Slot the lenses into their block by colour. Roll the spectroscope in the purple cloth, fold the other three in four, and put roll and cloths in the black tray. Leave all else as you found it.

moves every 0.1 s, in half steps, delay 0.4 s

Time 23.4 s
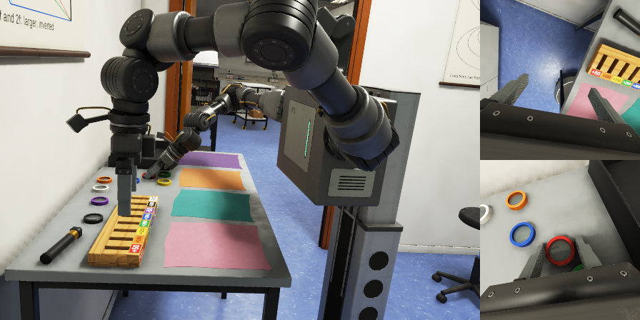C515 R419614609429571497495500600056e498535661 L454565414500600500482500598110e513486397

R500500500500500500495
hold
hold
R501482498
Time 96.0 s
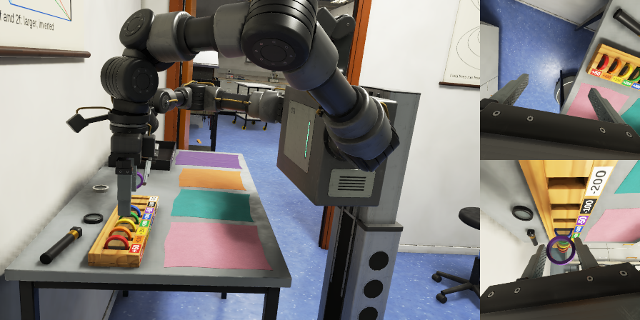C515 R431590512504571430597515521051e460535615 L454565414500600500482500598110e513486397

R502518496
hold
hold
hold
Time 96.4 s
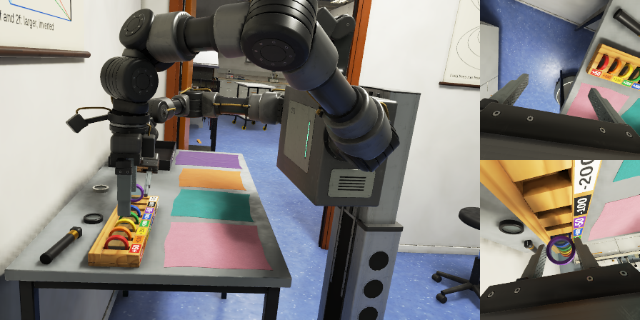C515 R433598507506571429599501510051e459542611 L454565414500600500482500598110e513486397

R500502500
R500504500
R502508501500502500500
R502508501
R500506500
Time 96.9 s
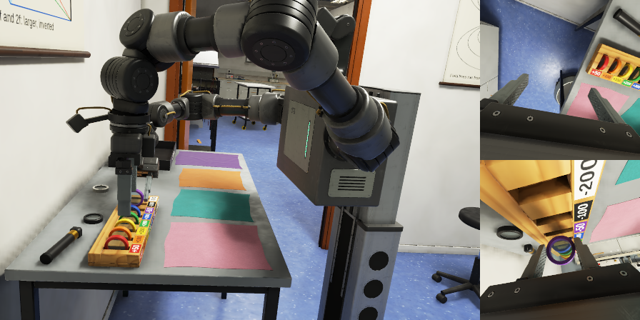C515 R433600506506571430600500509051e459543610 L454565414500600500482500598110e513486397

R499504502
R500506500
R500506500
R500506500
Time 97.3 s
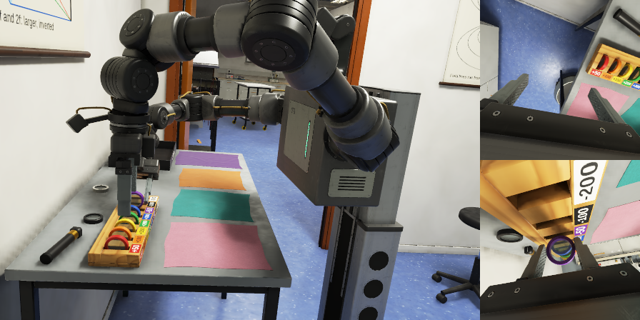C515 R434602506506571430600500508051e459544610 L454565414500600500482500598110e513486397

R502506501
R502506501
R500504500
R500504500e497494497
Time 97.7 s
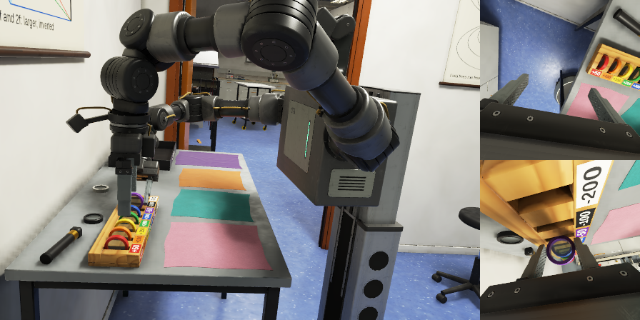C515 R433603506506571430600500508051e459545610 L454565414500600500482500598110e513486397

R500506500
R500504500
hold
hold
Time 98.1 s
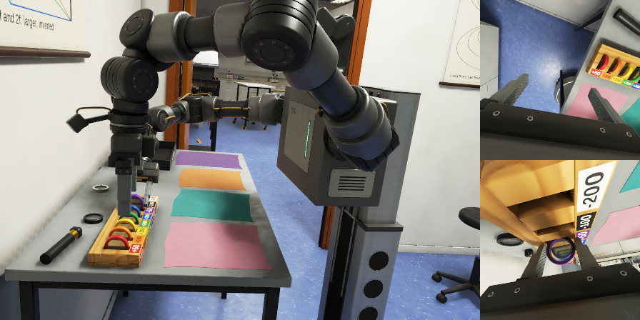C515 R433604506506571430600500508051e459546610 L454565414500600500482500598110e513486397

R502500501500500500522
hold
hold
hold
hold
